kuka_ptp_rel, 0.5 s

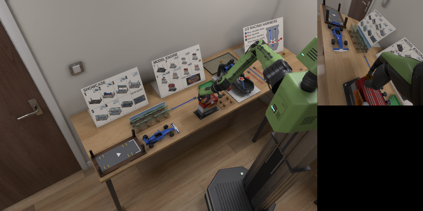R joints -49 67 111 -39 87, 290 -454 149, -1 -2 -100, 89 -45 0, 9, tips 15 29 124, 16 63 125, 6 44 74, -10 41 65. Torso joints 901. Base. Camera 747 606 1447, -9 -63 -77, -99 14 0

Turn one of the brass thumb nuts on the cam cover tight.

PTP_REL {A1 14.20, A2 -18.04, A3 3.90, A4 -35.94, A5 27.98}
GRIP(0.0)
SET_thumb({thumb_x 0.1, thumb_y 2.5, thumb_z -1.0})
SET_index({index_x 0.2, index_y -2.3, index_z -1.1})
SET_middle({middle_x -0.2, middle_y 0.2, middle_z -3.7})
SET_ring({ring_x 0.0, ring_y 0.1, ring_z -4.0})
